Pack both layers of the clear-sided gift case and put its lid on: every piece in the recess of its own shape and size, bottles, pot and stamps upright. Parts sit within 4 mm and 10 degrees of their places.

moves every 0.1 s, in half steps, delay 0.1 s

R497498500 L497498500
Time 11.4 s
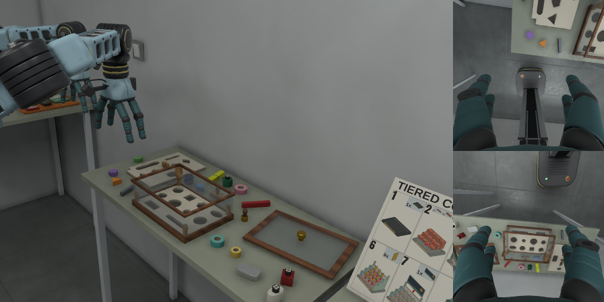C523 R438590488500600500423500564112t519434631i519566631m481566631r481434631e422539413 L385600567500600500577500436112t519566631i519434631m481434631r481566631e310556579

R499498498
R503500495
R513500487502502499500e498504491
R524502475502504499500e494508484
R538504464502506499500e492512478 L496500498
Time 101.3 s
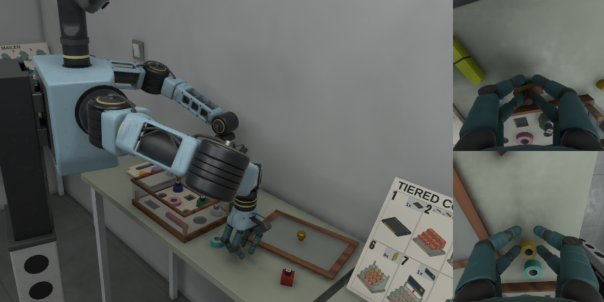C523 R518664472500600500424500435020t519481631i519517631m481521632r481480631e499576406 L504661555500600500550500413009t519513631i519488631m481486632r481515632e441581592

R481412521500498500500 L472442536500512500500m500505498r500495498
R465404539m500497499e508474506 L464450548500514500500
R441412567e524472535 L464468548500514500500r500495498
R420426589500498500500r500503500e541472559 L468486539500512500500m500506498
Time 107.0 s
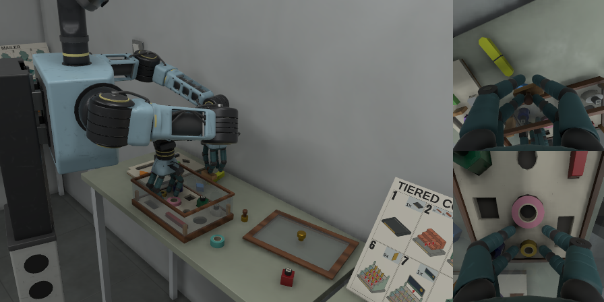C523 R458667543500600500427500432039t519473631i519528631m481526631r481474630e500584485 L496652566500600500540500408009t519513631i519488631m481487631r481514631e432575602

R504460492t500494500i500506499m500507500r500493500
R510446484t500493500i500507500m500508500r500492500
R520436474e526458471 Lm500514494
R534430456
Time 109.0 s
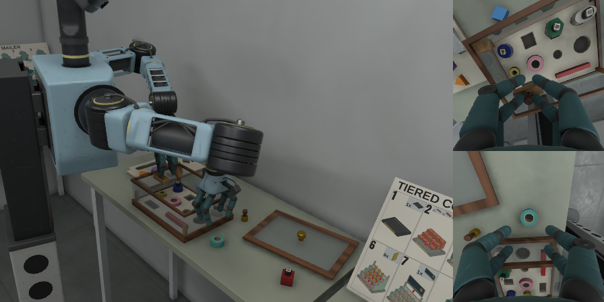C523 R499655491500600500424500435052t519466631i519534631m481534631r481465631e508573421 L456645535501600501535501406009t519513631i519488631m481487631r481513631e431571603

R497522500 L479568487
R497510500 L492558496r500484493
L494546499
L497530500
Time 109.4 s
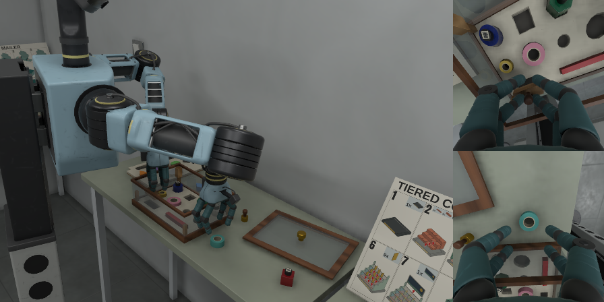C523 R499660491500600500424500435052t519466631i519534631m481534631r481465631e508575421 L453656533500600501535500406009t519513631i519488631m481487631r481513631e432577601

L497518500
hold
hold
Lm500517493
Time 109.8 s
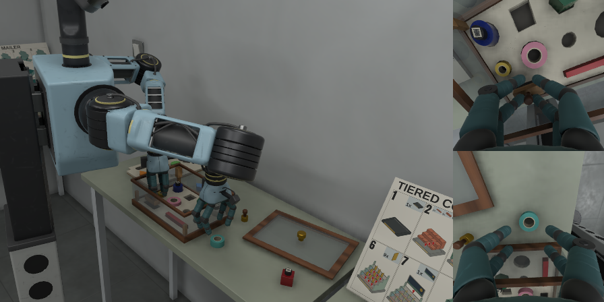C523 R499660491500600500424500435052t519466631i519534631m481534631r481465631e508575421 L453659532500600500535500406009t519513631i519488631m481487631r481513631e433578601

L498500501
hold
Lr500483492
hold
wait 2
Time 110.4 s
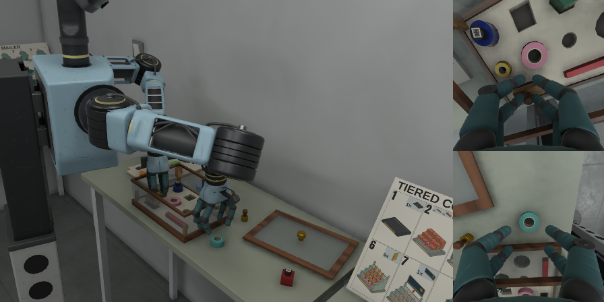C523 R499660491500600500424500435052t519466631i519534631m481534631r481465631e508575421 L453660533500600500535500406009t519513631i519488631m481487631r481513631e433578601

hold
R497498503 L497500503m500517492
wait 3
R497500500 Lm500518492
hold
Lr500483492
R497506500 L496500498
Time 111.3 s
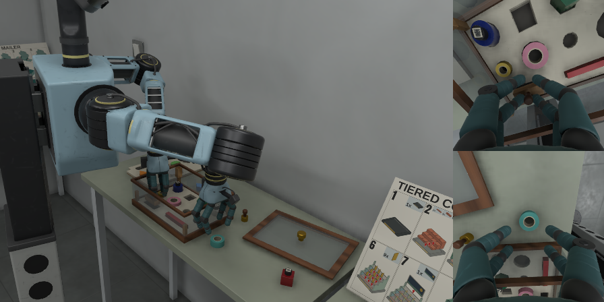C523 R499660491500600500424500435052t519466631i519534631m481534631r481465631e508575422 L453660533500600500535500406009t519513631i519488631m481487631r481513631e432578601

R499516498 L495502497498498501500
R499528498 L493504498
R499536498
R496538498 L497506500
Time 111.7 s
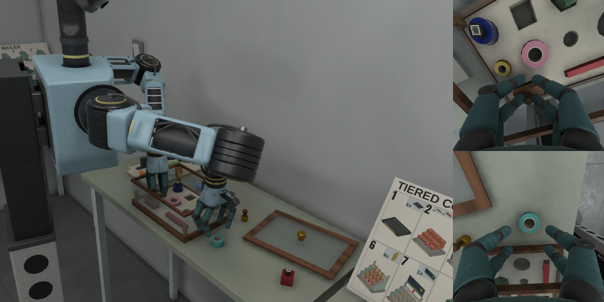C523 R499663491500600500424500435052t519466631i519534631m481534631r481465631e508577423 L452660533500600500535500406009t519513631i519488631m481487631r481513631e432579602

R497536500 L497508500
R497530500t500505500i500495500m500495500r500505500 L497512500r500483491
R500522500 L497514500
R497514500t500505500i500495500m500495500r500505500e504498507 L497514500
